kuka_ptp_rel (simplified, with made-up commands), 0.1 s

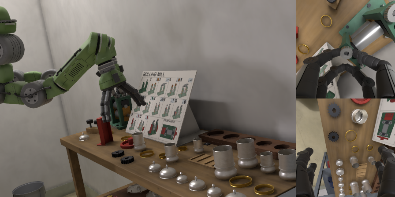R joints 45 -25 92 57 121 147 75, 380 -500 183, 14 -15 -98, 99 1 14, 126, tips 18 -74 147, 18 74 147, -18 74 147, -18 -74 147. L joints -24 32 38 50 65 -151 -47, 595 -43 173, 7 -7 -99, 71 70 0, 16, tips 18 17 145, 18 -15 146, -18 -5 146, -18 4 146. Torso joints 707. Base. Camera -193 -1706 430, 48 86 -16, 84 -51 -17

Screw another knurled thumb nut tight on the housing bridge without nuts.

R: PTP_REL {A1 -0.02, A2 0.51, A3 -1.71, A4 1.31, A5 -0.24, A6 0.29, A7 -0.21}
L: PTP_REL {A1 0.11, A2 -0.26, A3 0.91, A4 -1.71, A5 0.62, A6 0.43, A7 -12.10}
L: GRIP(1.8)
SET_torso({t1 3.4})
